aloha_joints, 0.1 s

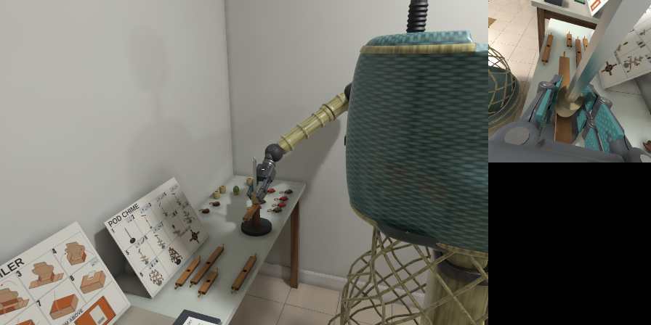R joints 71 69 74 107 137 33 -89, 611 -253 168, 9 79 -61, 99 -11 0, 34. Torso joints 811. Base. Camera 49 1016 803, 41 -85 -33, -91 -42 -4
[1.235, 1.210, 1.291, 1.875, 2.397, 0.583, -1.550, 0.30, 0.811, 0.000, 0.000, 0.000]

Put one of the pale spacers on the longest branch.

[1.221, 1.202, 1.290, 1.864, 2.400, 0.574, -1.563, 0.22, 0.811, 0.000, 0.000, 0.000]
